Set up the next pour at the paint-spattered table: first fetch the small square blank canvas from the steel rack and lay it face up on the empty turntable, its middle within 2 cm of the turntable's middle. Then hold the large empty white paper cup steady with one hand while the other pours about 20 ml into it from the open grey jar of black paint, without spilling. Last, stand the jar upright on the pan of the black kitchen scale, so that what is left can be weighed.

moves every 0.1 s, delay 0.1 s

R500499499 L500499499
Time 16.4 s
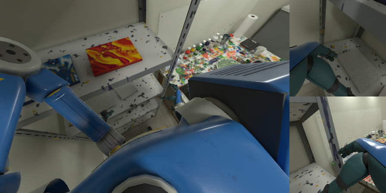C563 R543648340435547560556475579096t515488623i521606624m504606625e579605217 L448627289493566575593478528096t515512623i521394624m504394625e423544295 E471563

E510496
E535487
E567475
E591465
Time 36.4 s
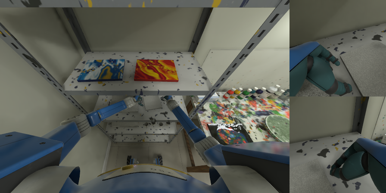C552 R546683390450576541564500577000t515540624i517551626m506543568e577623274 L497683381549587509517501401035t515488625i515420626m506457574e428609294 E500552

R500504499i501498499 L504503500500499500500
R500504499t500504498 L503503499
R500504499 L502504499
R500504499t500502499i500501500m500500501 L502504499
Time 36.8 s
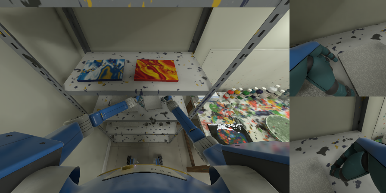C552 R546685390450576541564500577000t515539624i518549625m506543568e576623274 L499685381549587509518500402054t515501625i515406625m506457574e431610294 E500552

R500504499t500504499i500501500m500500502 L501504499
R500504499m500500501 L500505499
R499504499 L500505499
R500504499 L500505499
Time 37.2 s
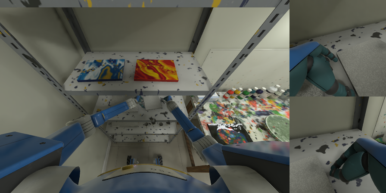C552 R546688390450576541564500577000t515538624i518549625m506543569e575623275 L499687381549587509518500402055t515501625i515406625m506457574e433610294 E500552

R500498499t501510496i501494497 L500498499
Rt502520491i503484492
R500498500t503530484i505475484m500501498
Rt505533481i508472481m500500497
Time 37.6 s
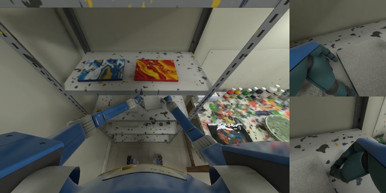C552 R546688390450576541564500577000t514540623i517548625m506543569e575623275 L499688381549587509518500402055t515501625i515406625m506457574e433610294 E500552

Rt505530482i508473481m500500497
Rt506528483i508474482m500500497
Rt507523486i508477485m500500497
R497499499t507509494i504493496m500500497 L503498499
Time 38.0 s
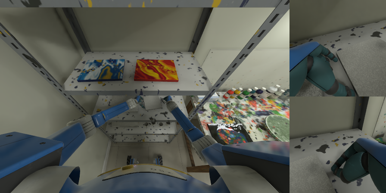C552 R546688390450576541564500577000t509553616i520536616m506544565e575623275 L499687381549587509518500402055t515501625i515406625m506457574e433610294 E500552

R494498498t505498501i502506504m500500497 L506499500
R491498497t503481508i499523510m500500510 L508499501
R490498497t503481507i500520509 L509498501
R491499497t502482506i499521507 L508497500
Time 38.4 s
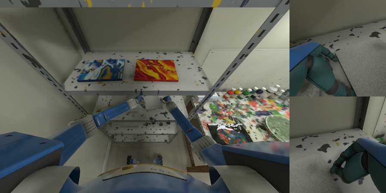C552 R544688389450576541564500577000t510546619i520546622m507543568e573624274 L501688382549587509518500402055t515501625i515406625m506457574e435610294 E500552

R491499498t503488503i498510502 L508498500i501500500
R491499498t503490503i498503500m500500501 L508498499t503500499
Rt504487503 Lt505499500i503500501
Rt505499500i501487495m500500499 Lt506499500
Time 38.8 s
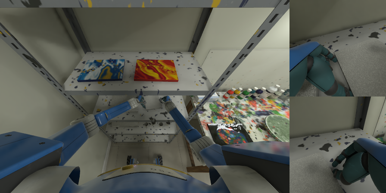C552 R542688389451577541564500577000t510542620i518560626m506544574e572624274 L502687382548587509518500402055t511501624i513405625m506457574e436610295 E500552

Rt506512495i503475488m500500497 Lt507499501
Rt507523489i505468481 Lt508499500i503501500
Rt507519491i506476486m500500497 Lt507500500i503502500
Rt508514494i505482490m500500497 Lt506500500
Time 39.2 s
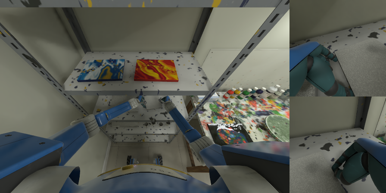C552 R542688389450577541564500577000t509546618i517548622m506544572e572624274 L503688382548587509518500402055t514500624i515405626m506457574e436610294 E500552

R496493497500500502500t508517492i505479488m500500497 L504493498501500497500
R494485495500500505500t509518491i505479487m500500497 L506484496501500494500t505499501
R492477491499500508500t509518491i505477486m500500497 L507476492502501491500
R491473487499499509500t509518491m500500497 L508472488502501489500
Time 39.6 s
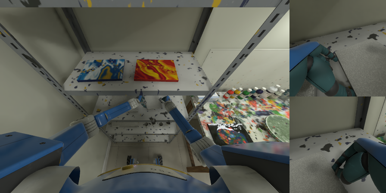C552 R541685388448575541564503576000t509547618i517548622m507544568e575625271 L503685381551585510519500402055t515502624i515406625m506457574e433611292 E500552

R490473481499499509500m500500497 L508473482502501488500
R491477474499499510500t509515494i505478488m500500497 L509475475502501488500
R500498499500500500500t508510496i503482491m500501498 L500498499500500500500t506498501
Rt508506499i503486494
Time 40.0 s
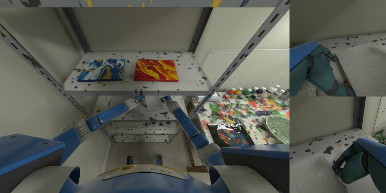C552 R541676381440570540564511576000t509548618i517549623m507544564e580626265 L504676375562578512519500402055t514501624i514406625m506457574e426613287 E500552

Rt507503500i501490496m500500501 Lt505498500
Rt507500502i501495499m500499503 Lt503498500
Rt506495503i500500501m500499504
Rt506492504i500506503m500499507 Li499500500
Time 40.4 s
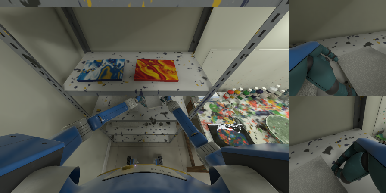C552 R541679384443572540564508576000t509543621i517549624m507544566e578625267 L504679378558581511518500402054t518500625i517406625m506457574e428612289 E500552

Rt505498502i500503502m500500508 Lt497500500i498500500
Rt504492501i500506501 L499499498t496501500
R503500503500499499500t501489500i498514500 L498501497500498499500
R507502507501497497500i498512499 L497502495501495498500
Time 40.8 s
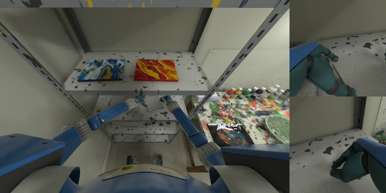C552 R541678385443572540564508576000t515536624i517554626m507544574e578625269 L504679378558581511519500402054t516500625i515406625m506457574e428613289 E500552

R510502509501495496500 L497502493501494498500
R510501508501495496500t500498501i499503499 L497501493501494498500
R510500509501496496500 L497501493501493497500
R510502509501496496500 L497502492501493497500
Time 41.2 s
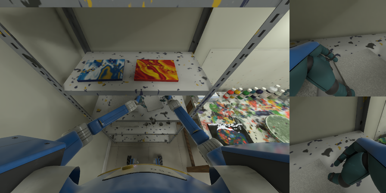C552 R545679388444574538560504580012t514528624i515565625m507544574e581622273 L503680376559579517526501404054t516501625i515406625m506457574e430617282 E500552

R509501509502496496500 L497502493501494498500
R509501507501496496500 L497501494501495498500
R505500504 L497500496500496499500
R503499501500499499500 L499499497500498499500
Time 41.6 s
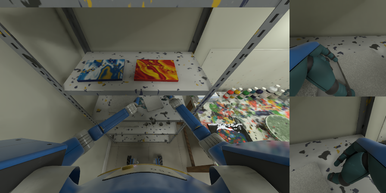C552 R548681392446576536556500583012t515528625i515565625m507544574e584620277 L502681374560577522534501406054t516501625i515406625m506457574e431621277 E500552

L500498499
hold
hold
Rt501507500i501495500
hold
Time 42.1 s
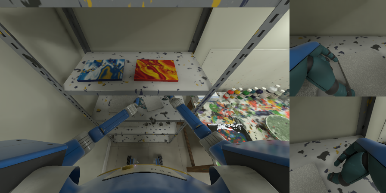C552 R549681392446576536555500583011t515528625i515565625m507544574e584620278 L501681374560576523535500406054t516501625i515406625m506457574e431621277 E500552

Rt500507500i500495500
Rt500506500i500495500
Rt500506499i501495500
Rt500506500i501495500
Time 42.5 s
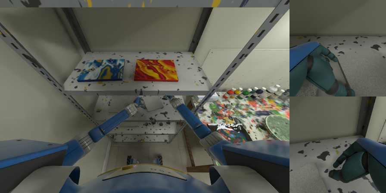C552 R549681392446576536555500583001t515536625i516559626m507544574e584620278 L501681374560576523535500406054t516501625i515406625m506457574e431621277 E500552

Rt500505500i501495500
Rt500504500i500495500
Rt501508497i501492497m500500499
Rt502520491i504480491m500500497
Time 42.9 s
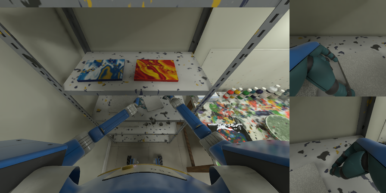C552 R549681392446576536555500583000t515541625i516554626m507544574e584620277 L501681374560576523535500406054t516501625i515406625m506457574e431621277 E500552

Rt501516494i503485494
Rt500507498i501494498m500500497
Rt501503499i501497499m500500497
Rt500503499i500497499m500500497
Rm500500497
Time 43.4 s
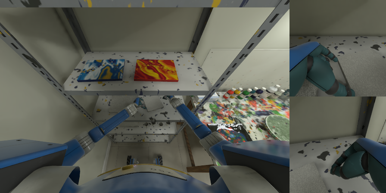C552 R549681392446576536555500583000t515542624i517554626m507544569e584620277 L501681374560576523535500406054t516501625i515406625m506457574e431621277 E500552

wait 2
R499499499 L499499499
R498501499t501503498i501497499m500500501 L499501500
R497503498 L498503500500501500500
R497503498500501500500 L499504500
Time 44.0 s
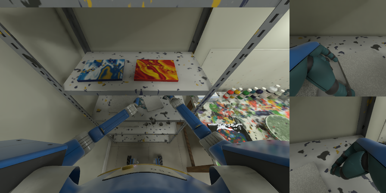C552 R548681392446576536555500583000t515542624i517554626m507544568e583620278 L501681374560576523535500406054t516501625i515406625m506457574e432621277 E500552

R497504498t500503499i500497499 L498505500
R497504498 L499504500
R498504498 L499504500
R499504499 L499504499
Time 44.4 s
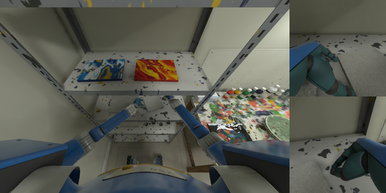C552 R547683392447576536556500583000t515542624i517553626m507544568e581621277 L501683374561576522534500406054t516501625i515406625m506457574e432621277 E500552

R500504499 L500504499
R500504499 L500504499
R500504499 L500504499
R499504499 L500504499
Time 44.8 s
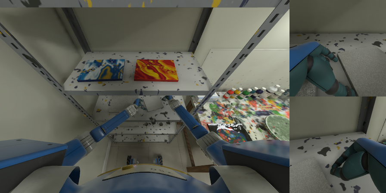C552 R547686391447576536556500583000t515542624i517553626m507544568e580621278 L501686375561576522534500406054t516501625i515406625m506457574e434621277 E500552

R499504499 L500504498
R499504499 L499505499
R500504499 L499504499
R500504498 L500504499
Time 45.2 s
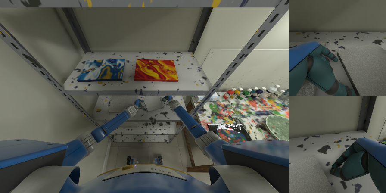C552 R547688392447576536556500583000t515542624i517553626m507544568e579621279 L501688375561576522534500406055t516501625i515406625m506457574e435622277 E500552

R500498499t501514494i503487494 L500499499
Rt502526487i505475486m500500499 Lt498500499
Rt503532481i506468480m500500497
Rt504530482i505470481
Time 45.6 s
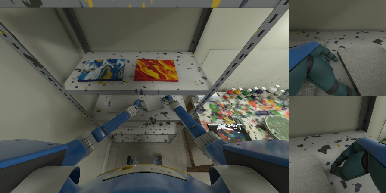C552 R547688392447576536556500583000t514544623i518552625m507544568e579621279 L501688375561576522534500406055t516501624i515406625m506457574e435622277 E500552

Rt506529482i507471482m500500497 Lt498499500
Rt507527483i507472482m500501497
Rt507523486i507475485m500500497
R498499498t506515491i506482491m500500497 L502498501500501501500
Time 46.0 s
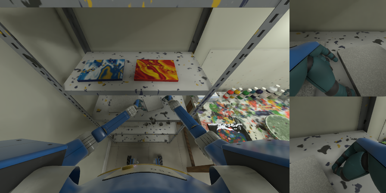C552 R547688392447576536556500583000t510547621i517551624m507545564e579621279 L501688375561576522534500406055t516501624i515406625m506457574e435622277 E500552

R496499498500501500500t505507495i505490496m500501497 L505498503
R494499497t503500498i503498500m500501497 L506498504
R493499497t502490501i502507503m499499513 L507499502
R494498496t500487502i497507503 L505499500500501500500t499499501
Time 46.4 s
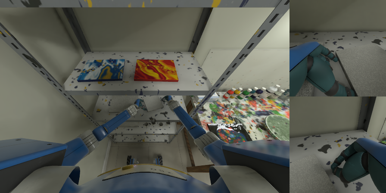C552 R546688391447577537557500582000t513545620i521552625m507545561e577622278 L503688376560577521533500406055t515501624i515406625m506457574e437621279 E500552

R497498494500499500500t500488502i498505502 L502499498500502500500
R498498489500497500500t501490502i499499500 L500499495501504500500
R498499484500497500500t501492503i499497500 L500499493501506500500
R498499479500496500500t502489503i499497499 L500499491501508500500t501499500i501503500
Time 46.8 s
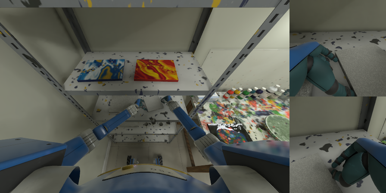C552 R545688388447577535555500583000t513537620i518557627m506544574e579623274 L503688375561577519530500404055t514501625i515406625m506457574e434620280 E500552

R498498476500495500500t502498501i500489496m500500499 L499499490501509500500t501495501i501507501m500500498
R497498473500495500500t503508497i502481492m501500497 L499500488500510500500t501490501i501511501m500500497
R497499473500495501500t504516495i504479490 L500500488500510500500t501492501i500506501m500500497
R497499474500494501500t503512496i502488493m500500497 L500499489501510500500t500497500i500501500m500500497
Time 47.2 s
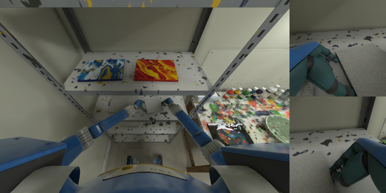C552 R545688379445577532550500586000t513537620i520544623m506544572e585624267 L503688371563577511518500402046t515496626i515414626m507457572e428616283 E500552

R497499475500494500500t504505500i500495497m500500497 L500500489501510500500t500501499i500496500m500500497
R498499477500495500500t504496504i500507503m500500503 L500500490500509500500t499504499i500495500m500500497
R498499480500496500500t504496504i499507503 L500500491500508499500t499504499
R498499485t503498503 L500499493500506499500t499504499i500497499
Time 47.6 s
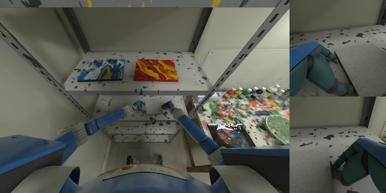C552 R545688370443577529544500590000t512539622i519550625m506544572e591624260 L503688367564577504505500400046t516494625i515411626m507456568e423612287 E500552

R497500489500498501500t503500502 L500499494500504500500t499504500m500500501
R497500494 L503499496i500498500m500500502
R496500497t502501501i500499499 L506499498m500500503
R496500499t502501501i500498499 L508500498t500502500i501499500
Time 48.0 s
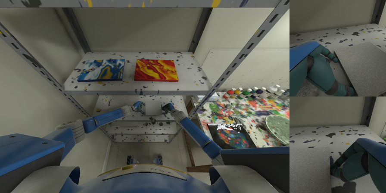C552 R544688367442576527542500591000t513542623i517554626m507544574e592624259 L503688366564577501501500400050t515497625i514408626m507457569e422611289 E500552

R496500500t502498501i500495499 L508500498m500500502
R496500500t503504498i502487496m500500498 L508500498t501499500i502502500
Rt505512495i504478492m500500497 Lm500500499
R497500500500500500500t505515493i505477490m500500497 L506500499501501499500t501500500i501501501
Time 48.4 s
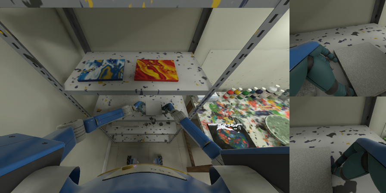C552 R544688367442577527542500591000t512544622i517553626m507544573e592624259 L504688366564577500501500400051t514498625i514407625m507457572e423611289 E500552

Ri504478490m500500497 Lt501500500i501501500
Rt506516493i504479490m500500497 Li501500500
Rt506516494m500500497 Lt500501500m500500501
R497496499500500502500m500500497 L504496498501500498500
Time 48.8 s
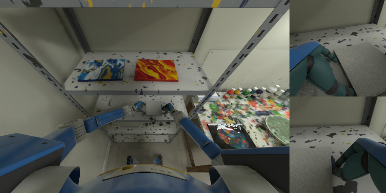C552 R544687367442577527542500591000t511544622i517550625m507544569e592624259 L504688366564577500500500400052t515498625i514407625m507457570e424611289 E500552

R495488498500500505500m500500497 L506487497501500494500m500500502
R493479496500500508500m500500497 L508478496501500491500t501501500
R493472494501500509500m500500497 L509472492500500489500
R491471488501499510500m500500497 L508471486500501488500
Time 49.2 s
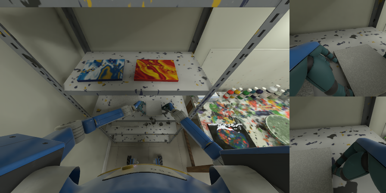C552 R543683365437573527543503590000t511545622i517551626m507544565e595623256 L505683365569572501501500400053t511499624i512406625m507457572e419611286 E500552

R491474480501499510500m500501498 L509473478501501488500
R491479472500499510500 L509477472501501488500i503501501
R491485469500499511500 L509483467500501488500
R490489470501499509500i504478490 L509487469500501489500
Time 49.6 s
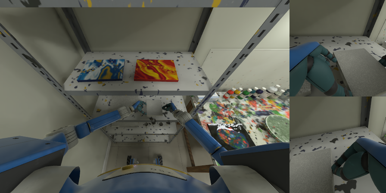C552 R542674358429565527542508590000t510546622i517551626m507545563e601621247 L506675357578563501501500400054t509500624i512405625m507457572e413613277 E500552

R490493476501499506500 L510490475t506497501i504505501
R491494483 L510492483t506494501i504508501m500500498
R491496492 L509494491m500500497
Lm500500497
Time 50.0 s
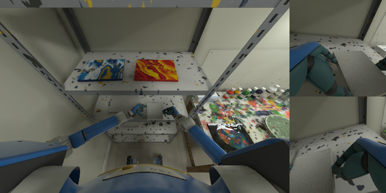C552 R542672350426561528542510590000t510547622i516552626m507545563e602620241 L507672349582558501502500400054t509500624i512405625m507457571e411616271 E500552

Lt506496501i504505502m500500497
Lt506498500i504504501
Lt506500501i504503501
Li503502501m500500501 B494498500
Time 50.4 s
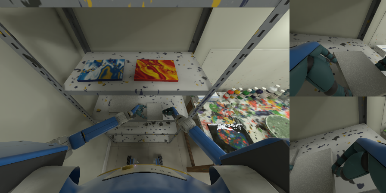C552 R542672349426561528541510590000t510547622i516552626m507545563e602620241 L507672349582557501502500400053t510498624i512405625m507457568e411616271 E500552

Lm500500502 B484495500
Lt505501500m500500503 B471492500
Lt505498500i503504501 B460488500
Lt505494500i503509501m500500499 B450485500
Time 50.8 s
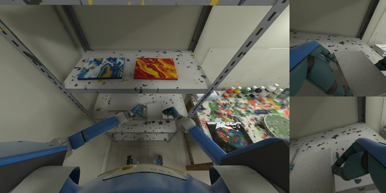C552 R542672348426561527541510590000t510547622i516552626m507545563e605620235 L507673347582557501501499400052t510498624i512406625m507457570e413615266 E500552

Lm500500497 B444483500
Lt505495501i503507501 B440483499
Lt505498501i504504501m500500497 B439482499
Lt505500501i504503501m500499499 B441483500
